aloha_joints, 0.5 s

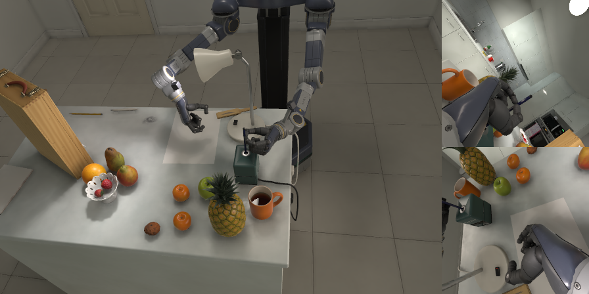R joints 40 79 -50 54 87 -89 56, 627 -223 998, -18 84 -52, 77 -21 -60, 27, tips 16 18 107, 16 76 108, 6 43 74, -10 40 66, -21 39 60. L joints -7 72 -17 20 -41 30 155, 799 -55 1096, 21 -94 26, -96 -25 -13, 0, tips 20 -36 107, 20 -52 108, 7 -45 63, -10 -43 56, -22 -42 51. Torso joints 483. Camera 1545 95 1955, -62 -19 -76, -15 98 -13
[-0.123, 1.249, -0.295, 0.356, -0.723, 0.525, 2.701, 0.00, 0.020, -0.036, 0.107, 0.020, -0.052, 0.108, 0.007, -0.045, 0.063, -0.010, -0.043, 0.056, -0.022, -0.042, 0.051, 0.696, 1.386, -0.879, 0.945, 1.522, -1.556, 0.974, 0.28, 0.016, 0.018, 0.107, 0.016, 0.076, 0.108, 0.006, 0.043, 0.074, -0.010, 0.040, 0.066, -0.021, 0.039, 0.060, 0.483]

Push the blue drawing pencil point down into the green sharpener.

[-0.128, 1.246, -0.284, 0.340, -0.717, 0.534, 2.682, 0.00, 0.018, -0.048, 0.101, 0.022, -0.041, 0.100, 0.007, -0.045, 0.063, -0.011, -0.043, 0.056, -0.022, -0.042, 0.051, 0.694, 1.388, -0.879, 0.940, 1.522, -1.557, 0.972, 0.28, 0.016, 0.018, 0.107, 0.016, 0.075, 0.108, 0.006, 0.043, 0.074, -0.010, 0.040, 0.066, -0.021, 0.039, 0.060, 0.483]
